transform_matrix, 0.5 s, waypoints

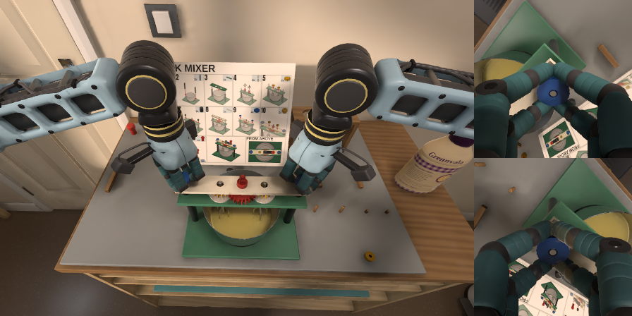R 380 -130 1057, 0 0 -100, -64 77 0, 0, tips 19 -6 130, 19 6 129, -19 6 129, -19 -6 129. L 385 110 1058, 0 0 -100, 73 68 0, 0, tips 19 6 130, 19 -7 130, -19 -7 130, -19 7 130. Base. Head 0 50. Camera 131 0 1427, 64 0 -77, 0 -100 0
right matrix: -0.772 -0.636 0.001 0.380 -0.636 0.772 0.000 -0.130 -0.001 0.000 -1.000 1.057; gripper: 0.000; thumb: 0.019 -0.006 0.130; index: 0.019 0.006 0.129; middle: -0.019 0.006 0.129; ring: -0.019 -0.006 0.129
left matrix: -0.683 0.730 0.001 0.385 0.730 0.683 -0.002 0.110 -0.002 -0.001 -1.000 1.058; gripper: 0.000; thumb: 0.019 0.006 0.130; index: 0.019 -0.007 0.130; middle: -0.019 -0.007 0.130; ring: -0.019 0.007 0.130
base: 0.000 0.000 0.000
head: 0.002 0.873

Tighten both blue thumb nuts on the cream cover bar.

right matrix: -0.880 0.474 -0.002 0.379 0.474 0.880 -0.001 -0.130 0.001 -0.002 -1.000 1.058; thumb: 0.019 -0.004 0.129; index: 0.019 0.005 0.128; middle: -0.019 0.003 0.128; ring: -0.019 -0.005 0.128
left matrix: -0.179 0.984 -0.003 0.384 0.984 0.179 -0.003 0.110 -0.002 -0.003 -1.000 1.057; thumb: 0.019 0.007 0.130; index: 0.019 -0.006 0.130; ring: -0.019 0.006 0.130
